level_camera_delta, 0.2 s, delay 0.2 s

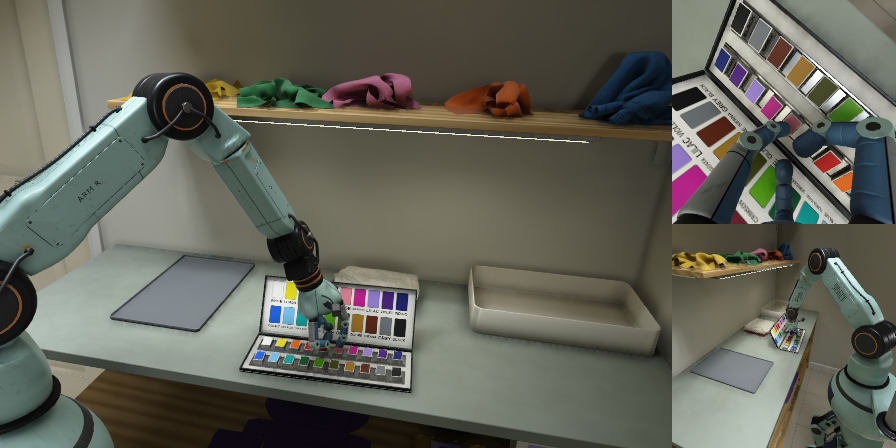R 19 620 906, 40 92 -1, -92 40 2, 10, tips 0 0 147, 16 9 108, -17 9 109. Base. Camera 1476, 1 36 93, 100 -2 0

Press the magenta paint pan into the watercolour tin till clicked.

R529517495500500500499t500500500i501500500m500500500 B500500500
